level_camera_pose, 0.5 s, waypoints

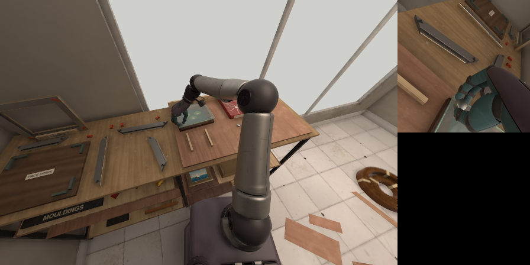R -99 541 518, 1 100 0, -91 1 -42, 11, tips 15 34 124, 24 59 125, 6 60 125, -10 41 58, -21 40 53. Base. Camera 610, 0 77 64, 100 0 0
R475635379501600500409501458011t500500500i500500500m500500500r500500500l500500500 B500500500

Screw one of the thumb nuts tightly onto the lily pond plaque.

R475635379500600499426500567000t502517494i498494498m499494497r499503498l500501498 B500499500
